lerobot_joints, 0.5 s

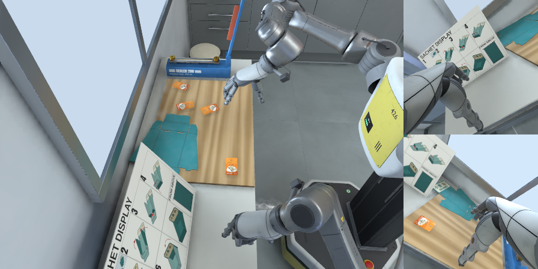R joints 89 54 -55 113 -110 96 -106, 556 -83 231, 0 0 -100, 100 0 0, 101, tips 9 -10 133, 24 112 135, 6 103 136, -11 107 132. L joints 27 63 -4 135 58 -101 48, 546 365 161, 0 0 -100, -100 0 0, 73, tips 9 10 133, 17 -112 134, 7 -47 80, -11 -43 72. Torso joints 585. Base. Camera 623 670 932, 7 -64 -76, -100 -8 -3
{"right_j1.pos": 88.6, "right_j2.pos": 53.5, "right_j3.pos": -55.2, "right_j4.pos": 113.0, "right_j5.pos": -110.4, "right_j6.pos": 96.5, "right_j7.pos": -105.6, "right_grip.pos": 98, "right_thumb_x.pos": 8.8, "right_thumb_y.pos": -10.0, "right_thumb_z.pos": 133.0, "right_index_x.pos": 23.6, "right_index_y.pos": 112.3, "right_index_z.pos": 134.8, "right_middle_x.pos": 5.8, "right_middle_y.pos": 102.8, "right_middle_z.pos": 135.8, "right_ring_x.pos": -11.4, "right_ring_y.pos": 107.5, "right_ring_z.pos": 132.1, "left_j1.pos": 27.3, "left_j2.pos": 62.5, "left_j3.pos": -4.1, "left_j4.pos": 135.2, "left_j5.pos": 57.5, "left_j6.pos": -100.6, "left_j7.pos": 48.3, "left_grip.pos": 71, "left_thumb_x.pos": 8.7, "left_thumb_y.pos": 10.1, "left_thumb_z.pos": 133.0, "left_index_x.pos": 16.6, "left_index_y.pos": -112.1, "left_index_z.pos": 134.3, "left_middle_x.pos": 6.6, "left_middle_y.pos": -47.0, "left_middle_z.pos": 80.2, "left_ring_x.pos": -10.9, "left_ring_y.pos": -43.4, "left_ring_z.pos": 71.7, "t1.pos": 584.8, "forward.pos": 0.0, "left.pos": 0.0, "turn_left.pos": 0.0}

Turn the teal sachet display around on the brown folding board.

{"right_j1.pos": 88.6, "right_j2.pos": 53.5, "right_j3.pos": -55.2, "right_j4.pos": 113.0, "right_j5.pos": -110.4, "right_j6.pos": 96.5, "right_j7.pos": -105.7, "right_grip.pos": 71, "right_thumb_x.pos": 8.8, "right_thumb_y.pos": -9.9, "right_thumb_z.pos": 133.1, "right_index_x.pos": 16.9, "right_index_y.pos": 112.2, "right_index_z.pos": 133.9, "right_middle_x.pos": 6.5, "right_middle_y.pos": 46.7, "right_middle_z.pos": 82.9, "right_ring_x.pos": -10.8, "right_ring_y.pos": 43.0, "right_ring_z.pos": 72.5, "left_j1.pos": 27.3, "left_j2.pos": 62.5, "left_j3.pos": -4.1, "left_j4.pos": 135.2, "left_j5.pos": 57.5, "left_j6.pos": -100.6, "left_j7.pos": 48.3, "left_grip.pos": 71, "left_thumb_x.pos": 8.8, "left_thumb_y.pos": 10.0, "left_thumb_z.pos": 133.1, "left_index_x.pos": 17.1, "left_index_y.pos": -112.5, "left_index_z.pos": 134.8, "left_middle_x.pos": 6.7, "left_middle_y.pos": -46.6, "left_middle_z.pos": 80.2, "left_ring_x.pos": -10.7, "left_ring_y.pos": -43.3, "left_ring_z.pos": 72.3, "t1.pos": 584.8, "forward.pos": 0.0, "left.pos": 0.0, "turn_left.pos": 0.0}
